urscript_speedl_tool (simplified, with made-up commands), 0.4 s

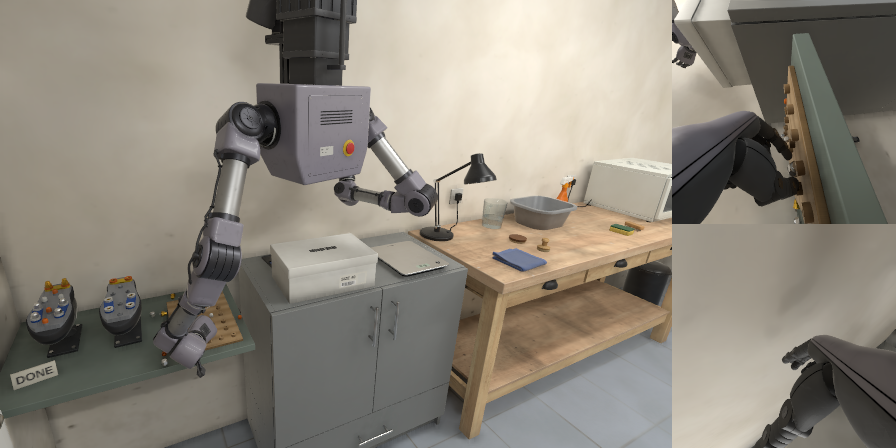R 71 246 1612, 50 -68 53, -87 -41 29, 96, tips 15 -12 123, 26 105 124, 5 106 125, -16 106 122, -40 102 103. L -432 783 1051, -64 51 57, -57 19 -80, 13, tips 15 -27 125, 22 -66 126, 5 -43 74, -11 -40 66, -27 -37 59. Base. Camera 813, 1 34 94, 100 -3 0

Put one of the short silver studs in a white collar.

right: speedl(in_tool([0.000, 0.000, 0.000, 0.00, 0.00, 0.00]), a=5)
right: rq_move(0)
right: set_thumb([0.000, 0.000, 0.000])
right: set_index([0.000, 0.000, 0.000])
right: set_middle([0.000, 0.000, 0.000])
right: set_ring([0.000, 0.000, 0.000])
right: set_little([0.000, 0.000, 0.000])
left: speedl(in_tool([0.010, 0.000, 0.011, 0.00, 0.00, 0.00]), a=5)
left: rq_move(220)
left: set_thumb([0.000, 0.000, 0.000])
left: set_index([0.000, 0.000, 0.000])
left: set_middle([0.000, 0.000, 0.000])
left: set_ring([0.000, 0.000, 0.000])
left: set_little([0.000, 0.000, 0.000])
set_base([0.000, 0.000, 0.000])
